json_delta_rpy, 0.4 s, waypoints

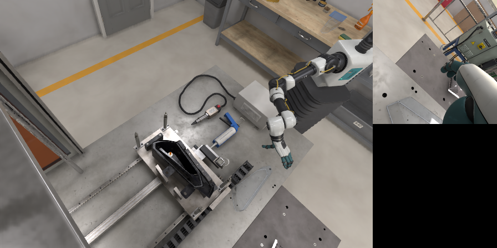R 469 -599 193, 15 -8 -99, 80 59 7, 96, tips 15 -32 111, 21 124 112, 4 124 114, -12 124 110, -28 115 94. Base. Camera 754 -1271 1182, -48 19 -86, 18 98 11

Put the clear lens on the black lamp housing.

{"arm": {"position": {"x": 47.0, "y": -17.6, "z": -87.7}, "rotation": {"roll": -7.3, "pitch": -0.4, "yaw": 0.0}, "thumb": {"thumb_x": 0.1, "thumb_y": 11.2, "thumb_z": 7.9}, "index": {"index_x": -0.2, "index_y": -18.1, "index_z": 12.2}, "middle": {"middle_x": 0.0, "middle_y": -15.5, "middle_z": 10.7}, "ring": {"ring_x": 0.0, "ring_y": -14.3, "ring_z": 9.9}, "little": {"little_x": 0.0, "little_y": -10.0, "little_z": 8.0}}, "base": {"forward": 0.1, "left": 0.1, "turn_left": 0.0}}
